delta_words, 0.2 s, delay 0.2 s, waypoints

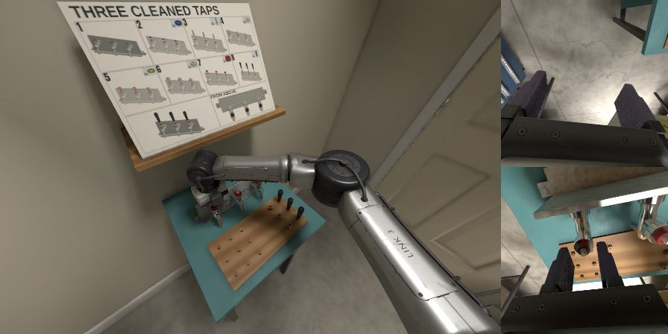R -125 484 322, 0 100 0, 80 0 60, 34. L -398 244 -10, 0 100 0, 95 0 32, 94. Base. Head -19 44. Camera 1420, 0 69 72, 100 0 0

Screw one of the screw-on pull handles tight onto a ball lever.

R right 48 up 1 near 22 tipaway 0 L right 0 B500500500 E501500
